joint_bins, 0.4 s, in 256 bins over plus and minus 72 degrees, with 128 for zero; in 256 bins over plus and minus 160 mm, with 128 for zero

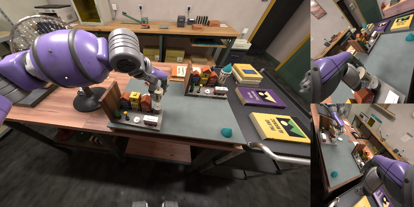R joints 120 106 -73 112 111 -81 -19, 329 -430 281, 0 0 -100, 88 48 0, 46, tips 15 16 124, 23 78 126, 7 77 125, -10 40 66. L joints 106 35 -81 119 64 -71 46, 449 -11 172, 0 1 -100, -76 65 0, 31, tips 15 -24 124, 25 -70 125, 6 -70 125, -10 -43 55. Torso joints 478. Base. Head 0 49. Camera 140 0 466, 66 0 -75, 0 -100 0

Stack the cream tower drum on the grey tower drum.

128 128 128 128 128 128 128 124 128 128 128 128 128 128 128 128 128 128 128 128 122 129 125 129 121 132 128 45 128 128 128 128 128 128 128 128 128 128 128 128 128 128 128 128 128 128
